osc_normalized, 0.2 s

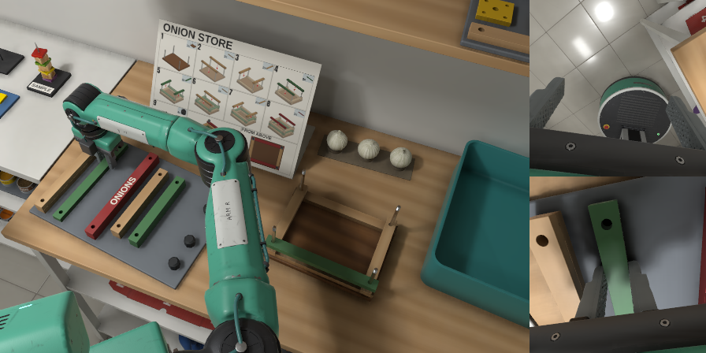R 754 -150 24, -1 0 -100, -79 -62 1, 23. L 646 252 211, 0 0 -100, 0 -100 0, 110. Base. Camera -114 -180 1060, 52 -25 -81, -40 -91 2

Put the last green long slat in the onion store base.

[0.003, 0.003, 0.076, 0.000, 0.000, 0.000, 1.00, 0.000, 0.000, 0.000, 0.000, 0.000, 0.000, -1.00, 0.000, 0.000, 0.000]
